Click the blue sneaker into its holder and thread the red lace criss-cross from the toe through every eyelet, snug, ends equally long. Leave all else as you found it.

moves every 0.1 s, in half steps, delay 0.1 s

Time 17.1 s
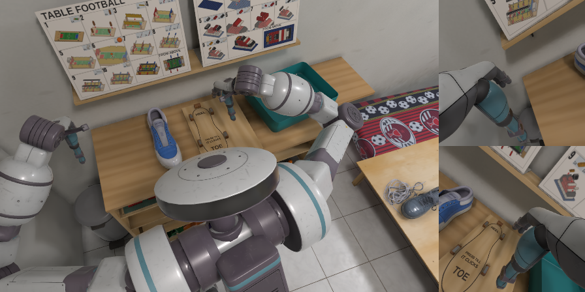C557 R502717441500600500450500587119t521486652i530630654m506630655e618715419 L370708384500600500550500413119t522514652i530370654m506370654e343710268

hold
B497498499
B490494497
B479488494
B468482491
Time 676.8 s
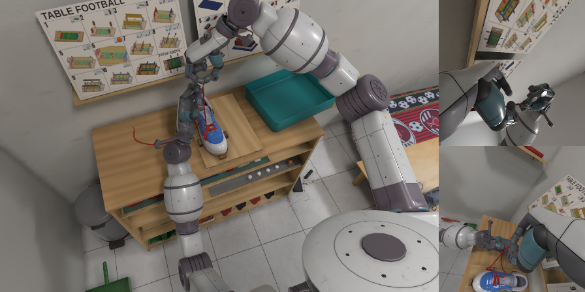C557 R485657412501600491400500491000t524549633i528565636m509556578e605656394 L481669410557418498515512402006t524460633i527423636m509446592e478776290

hold
hold
hold
hold
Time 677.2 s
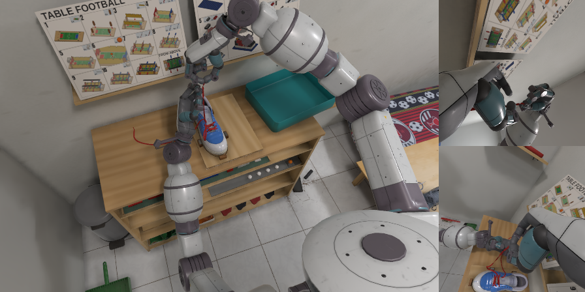C557 R485657412501600491400500491000t524549633i528565636m509556578e605656394 L481669410557418498515512402006t524460633i527423636m509446592e478776290

hold
L506490500
L515482499
L520478497
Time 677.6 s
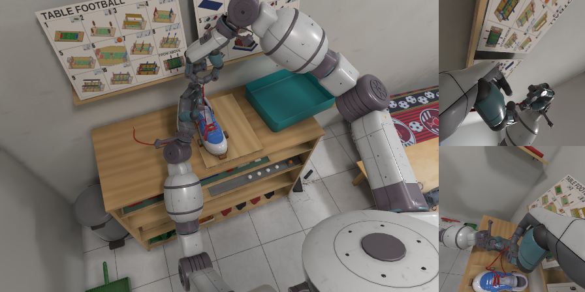C557 R485657412501600491400500491000t524549633i528565636m509556578e605656394 L482667410557418498515512402006t524460633i527423636m509446592e478776290

L518480496
L511484498
L505492498
L503498497
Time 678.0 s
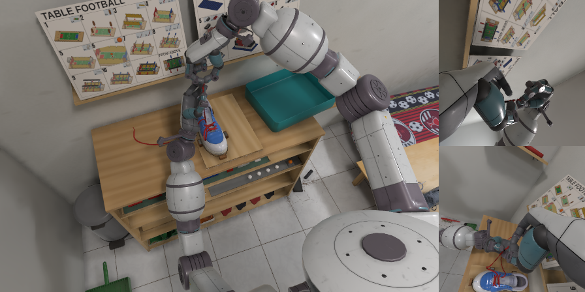C557 R485657412501600491400500491000t524549633i528565636m509556578e605656394 L485664410557418498515512402006t524460633i527423636m509446592e477775291

hold
hold
Lt500498500i500502500
Lt500495500i500505500
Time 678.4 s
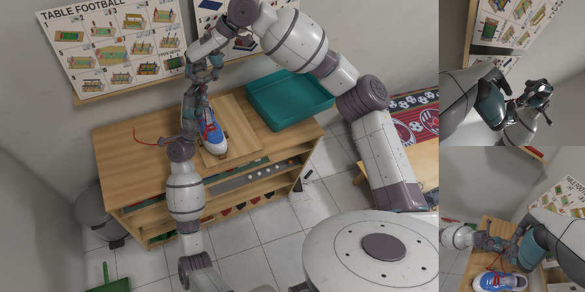C557 R485657412501600491400500491000t524549633i528565636m509556578e605656394 L486663409557418498515512402006t524460633i527423636m509446592e477775291

Li500505500
Lt500496500i500505500
Lt500497500i501505500
Lt500497500i501505500
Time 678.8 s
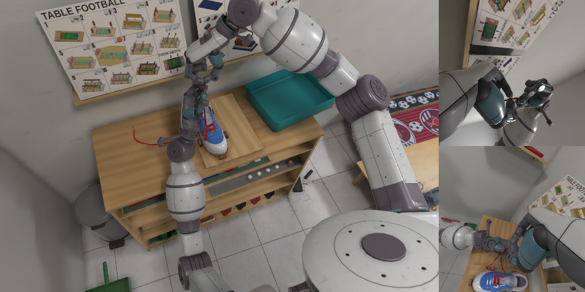C557 R485657412501600491400500491000t524549633i528565636m509556578e605656394 L486663409557418498515512402000t524455633i527428636m509446592e477775291

Lt500497500i501506500
Lt500496500i500505499
Lt500496500i500505499
Lt500495499i501505498
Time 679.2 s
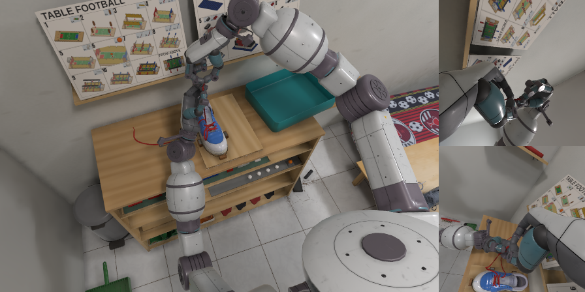C557 R485657412501600491400500491000t524549633i528565636m509556578e605656394 L486663409557418498515512402000t524453634i527433636m509446592e477775291

Lt500500499i500502499
Lt501497498i501504498m500500499
Lt501495497i501506497m500500496
Lt501493497i501507496
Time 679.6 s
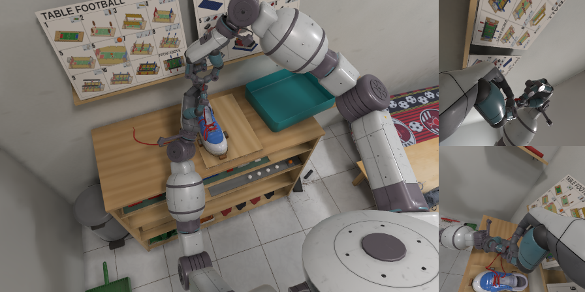C557 R485657412501600491400500491000t524549633i528565636m509556578e605656394 L486663409557418498515512402000t524452633i528435636m509446592e477775291

Lm500500496
Lm500500496
Lm500500496
Lm500500496
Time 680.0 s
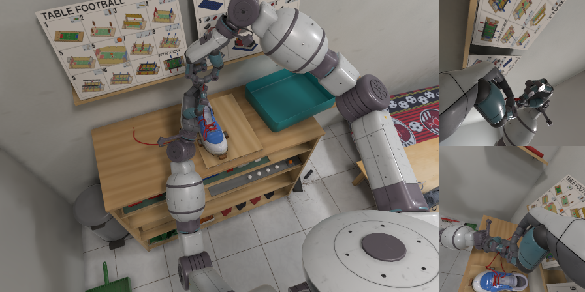C557 R485657412501600491400500491000t524549633i528565636m509556578e605656394 L486663409557418498515512402000t525451633i528435636m509446586e477775291

Lm500500496
Lm500500496
Lm500500496
Lt501492496i502508495m500499497
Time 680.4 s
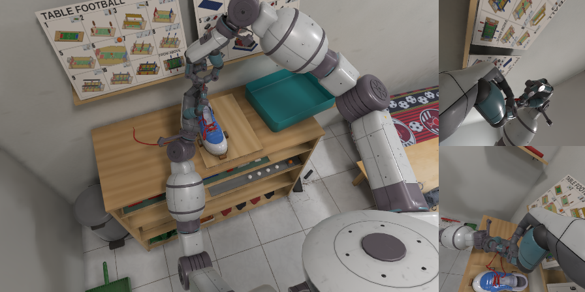C557 R485657412501600491400500491000t524549633i528565636m509556578e605656394 L486663409557418498515512402000t525451633i528435636m509446581e477775291

Lt501490495i502509494
Lm500499499
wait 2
R503500499501500509500e522508504
R504500499501500520500
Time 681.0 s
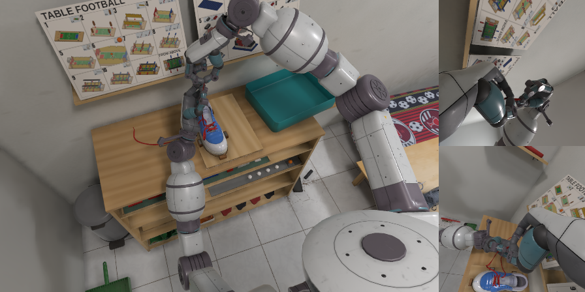C557 R485657412500600491400499491000t524549633i528565636m509556578e605656394 L486663409557418498515512402000t525451633i528435635m509444579e477775291

R508500501502500524500
R508500501500500523500
R503500499499500515500t501506496i501495495m500499503
Rt500497498i500504498m500499507
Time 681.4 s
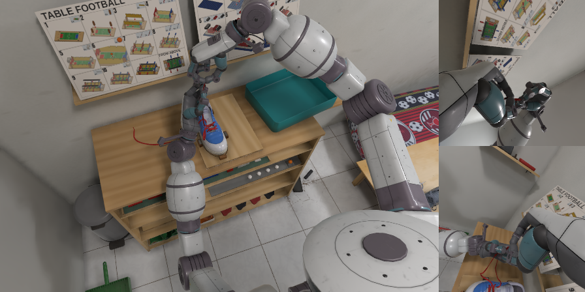C557 R486657412484598492402484491000t524549633i528565636m509556578e613662396 L486663409557418498515512402000t525451633i528435635m509444579e477775291

Rt500492500i499511500m500498510
Rt500490500i499511500m500500508 L498500499
Rt500492501i499509501m499500507
Rt500497500i500503500m499500505
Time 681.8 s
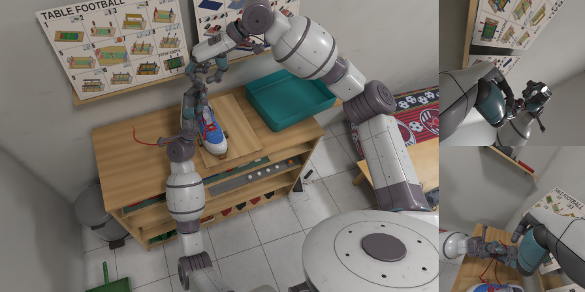C557 R486657412484598492402483491003t524542633i527575635m509555589e614663396 L486663409557418498515512402000t525451633i528435635m509444579e477775291

hold
Rt500501500i500499500
hold
hold
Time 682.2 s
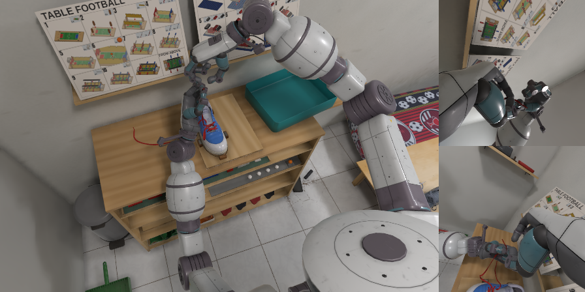C557 R486657412484598492402483491005t524540633i527577635m508554593e614663396 L486663409557418498515512402000t525451633i528435635m509444579e477775291

hold
R499498502
R499486502
R501476503500502500500
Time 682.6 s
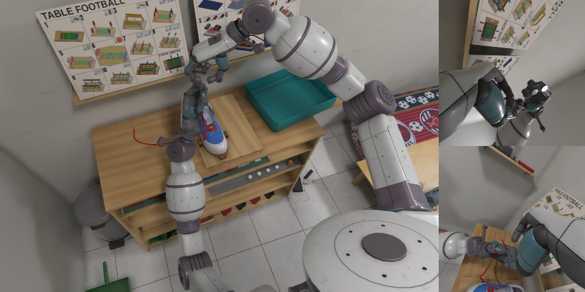C557 R486657412484598492402483491005t524540633i527577635m508554593e614663396 L486663409557418498515512402000t525451633i528435635m509444579e477775291

R508474503500514500500
R515478505500528500500
R521482506502536501500e548470496
R523484506502540501500
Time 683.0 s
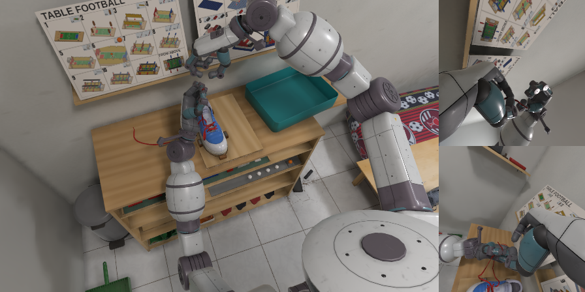C557 R487652413483598494402483504005t524540633i527577635m508554593e616660396 L485663409557418498515512402000t525451633i528435635m509444579e477775291

R523484506500542500500
R520486505499540502500
R511492504499524502500
R504498501500508500500
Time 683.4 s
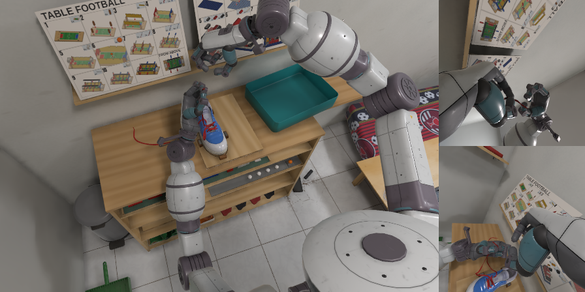C557 R492649414481598499407482532004t524540633i527577635m508554593e625654395 L486663409557418498515512402000t525451633i528435635m509444579e477775291

hold
hold
hold
hold
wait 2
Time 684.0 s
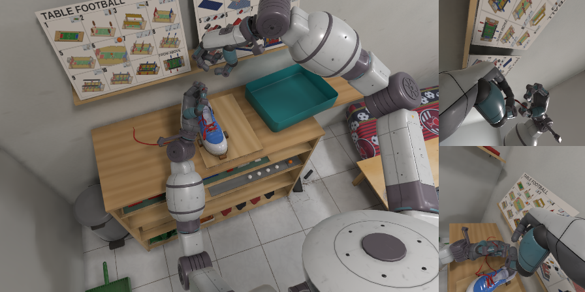C557 R492649414482598499407483533004t524540633i527577635m508554593e626653394 L486663409557418498515512402000t525451633i528435635m509444579e477775291

R491508488503498497500
R485516478506496496500t500502499i500497499m500500499
R479520471506496494500t500501500i500499500m501500500
R480518472506496496500t500502499i500498499
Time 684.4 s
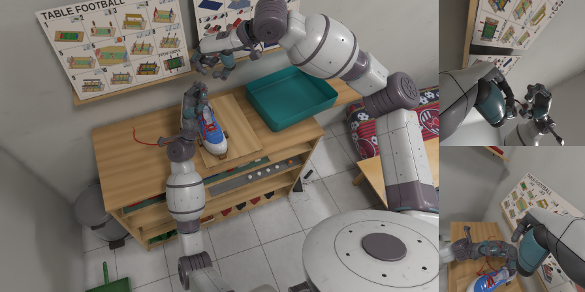C557 R490651412484599502406484530003t524541633i527575635m508554592e625653394 L486663409557418498515512402000t525451633i528435635m509444579e477775291

R480518472506494496500t501505498i501495498m500500497
R483518475506494496500t500500501i500500501m500500501e485492499
R488512485i500501501
R496504494501500498500m500500502
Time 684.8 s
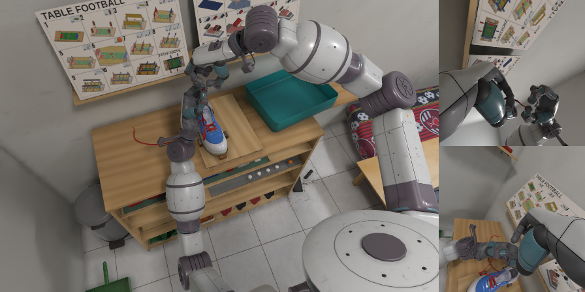C557 R486655406487599505405486526000t525544632i527573635m509554592e622653394 L486663409557418498515512402000t525451633i528435635m509444579e477775291

hold
hold
hold
R498506499
R499514497
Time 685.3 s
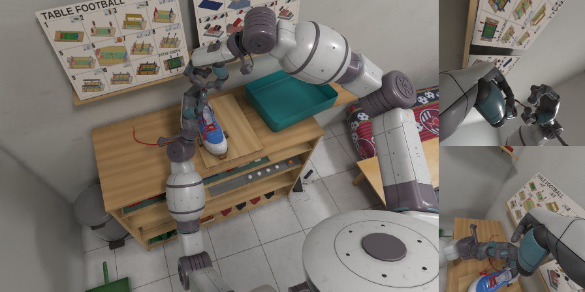C557 R486655406488599505405487527002t524542634i527575635m509554593e621652394 L486663409557418498515512402000t525451633i528435635m509444579e477775291

R499520497
R498520499
hold
hold
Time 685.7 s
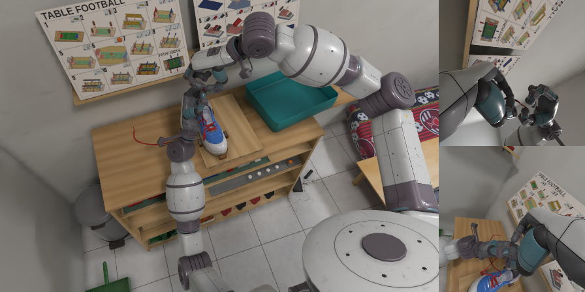C557 R486658406487599505405487527002t524542634i527575635m509554593e622654395 L486663409557418498515512402000t525451633i528435635m509444579e477775291

hold
Rt500504500i500497500
Rt500506500i500495500
R500502500
Rt500504500i501495500
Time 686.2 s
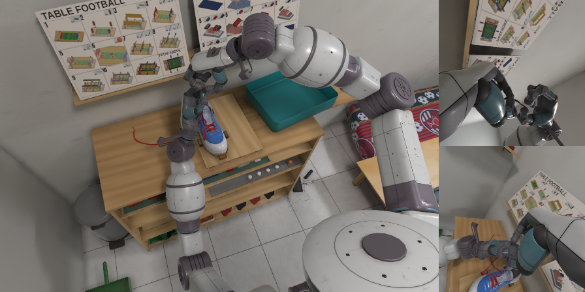C557 R486659406487599505405487527000t524545634i527572635m509554593e622654395 L486663409557418498515512402000t525451633i528435635m509444579e477775291

Rt500503500i501495500
Rt500504500i501495500
Ri501495499
Rt500505499i501495498
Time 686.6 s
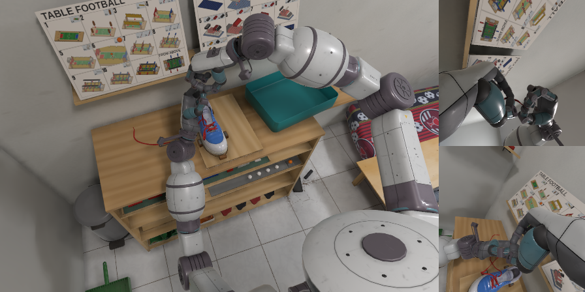C557 R486659406487599505405487527000t524549634i528567636m509554593e622654395 L486663409557418498515512402000t525451633i528435635m509444579e477775291

Rt500502499i500498499
Rt500503498i500497498m500500499
Rt500505497i500495497m500500497
Rt501508495i501492495m500499496
Rt501510494i502490494m500500496
Rt501510494m500500496
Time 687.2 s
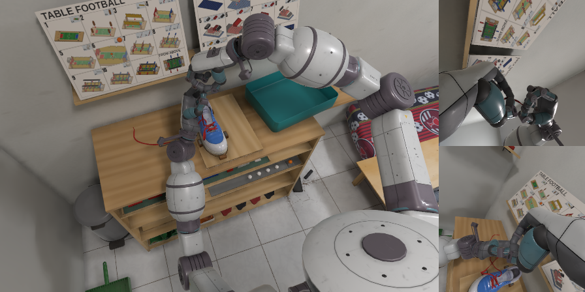C557 R486659406487599505405487527000t524550634i528566635m509554590e622654395 L486663409557418498515512402000t525451633i528435635m509444579e477775291

Rm500500496
Rm500500496
Rm500500496
Rm500500496
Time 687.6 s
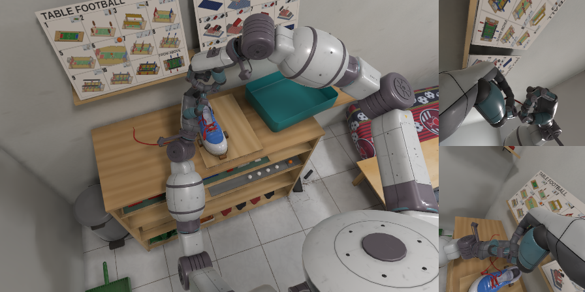C557 R486659406487599505405487527000t524550634i528566635m509554585e622654395 L486663409557418498515512402000t525451633i528435635m509444579e477775291

Rm500500496 Lt501493496i502507495m500500501
Lt500499498i500500498m500501506
Rm500501498 Lt500507500i499491499m500501511
Rm500501498 Lt499510500i497488500m500499509
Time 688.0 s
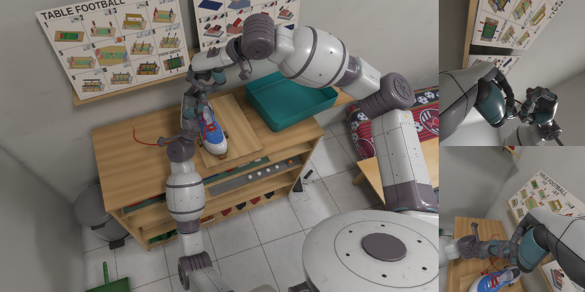C557 R486659406487599505405487527000t524550634i528566635m509554580e622654395 L486663409557418498515512402000t525451632i528434635m509445582e477775291

Rm500502498 Lt500510501i498489501m499500508
Rm500501499 Lt500505501i499494501
Li500499500m500500502
Lm500500501
